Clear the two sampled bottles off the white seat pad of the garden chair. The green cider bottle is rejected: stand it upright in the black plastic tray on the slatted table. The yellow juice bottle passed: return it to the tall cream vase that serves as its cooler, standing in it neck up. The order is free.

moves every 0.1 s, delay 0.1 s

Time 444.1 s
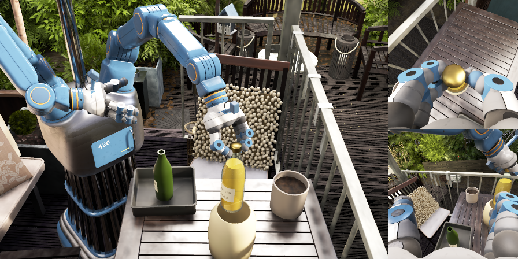C537 R453637471593518532528518406114t500428616i515570617m485570617e356582497 L526652435536572440414500449020t500525615i515482617m484482617e468607535

hold
hold
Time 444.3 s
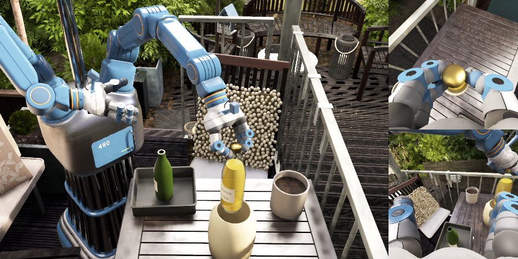C537 R453637471593518532528518406114t500428616i515570617m485570617e356582497 L526652435536571440414500449020t500525615i515482617m484482617e468608535

L499497501
hold
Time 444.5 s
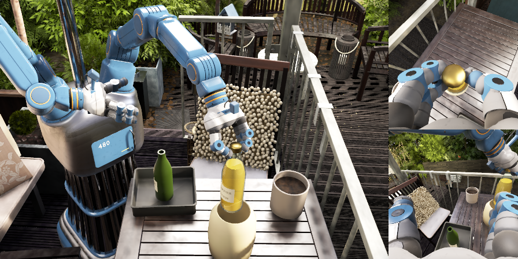C537 R453637471593518532528518406114t500428616i515570617m485570617e356582497 L526652435536571440414500449020t500525615i515482617m484482617e468607535

L501499500
L504503499
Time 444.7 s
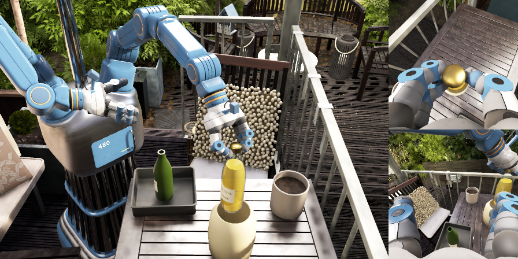C537 R453637471593518532528518406114t500428616i515570617m485570617e356582497 L526652435536571440414500449020t500525615i515482617m484482617e468607535

L504508498
L502510499
